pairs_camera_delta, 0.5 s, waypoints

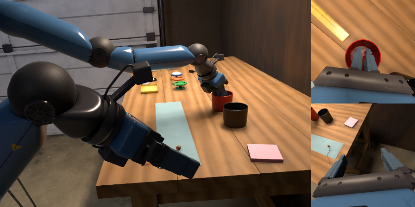R 25 84 437, 71 43 55, 49 25 -83, 94. L 259 -21 1005, 54 65 54, 53 24 -81, 13. Camera 377, -8 -94 -33

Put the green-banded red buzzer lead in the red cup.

R: position x=+0 y=-1 z=+0 rotation rx=-0.1 ry=-0.1 rz=-0.1 | L: position x=-34 y=-42 z=-46 rotation rx=+4.6 ry=+3.9 rz=-6.8 grip=+4
